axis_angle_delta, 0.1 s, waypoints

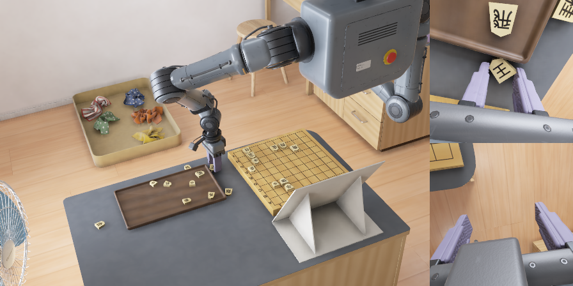R 376 -168 194, 25 21 -95, 97 -3 25, 94. L 329 336 15, 0 0 -100, 100 2 0, 36. Base. Camera -1150 994 1305, 74 -33 -59, -45 -89 -7

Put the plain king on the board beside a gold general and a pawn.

right position: 0.0 0.0 0.0; rotation: -0.05 0.30 -0.95 0.4
left position: -0.1 -0.1 4.6; rotation: 0.74 0.67 0.01 0.2; gripper: 3.0
base: 0.0 0.0 0.0
